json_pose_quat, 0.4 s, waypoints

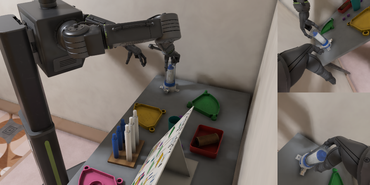R 595 -83 146, -3 -1 -100, 93 36 -3, 66, tips 13 0 105, 20 78 105, 6 79 105, -8 34 54, -18 33 48. L 482 79 132, 0 0 -100, -64 77 0, 81, tips 13 11 103, 20 -88 105, 5 -90 105, -9 -34 55, -19 -34 49. Base. Camera -228 -1019 810, 46 69 -55, 82 -57 -3
{"right": {"position": [0.595, -0.083, 0.146], "rotation": [0.007, -0.565, -0.825, 0.012], "gripper": 0.066, "thumb": [0.013, 0.000, 0.105], "index": [0.020, 0.078, 0.105], "middle": [0.006, 0.079, 0.105], "ring": [-0.008, 0.034, 0.054], "little": [-0.018, 0.033, 0.048]}, "left": {"position": [0.482, 0.079, 0.132], "rotation": [0.001, -0.338, 0.941, -0.001], "gripper": 0.081, "thumb": [0.013, 0.011, 0.103], "index": [0.020, -0.088, 0.105], "middle": [0.005, -0.090, 0.105], "ring": [-0.009, -0.034, 0.055], "little": [-0.019, -0.034, 0.049]}, "base": [0.000, 0.000, 0.000]}

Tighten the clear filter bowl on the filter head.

{"right": {"position": [0.599, -0.083, 0.148], "rotation": [0.000, -0.256, -0.967, 0.004], "thumb": [0.013, 0.001, 0.105], "index": [0.021, 0.078, 0.105], "ring": [-0.008, 0.034, 0.055], "little": [-0.018, 0.033, 0.049]}, "left": {"rotation": [0.000, -0.338, 0.941, 0.000], "index": [0.020, -0.089, 0.105], "little": [-0.018, -0.033, 0.048]}}
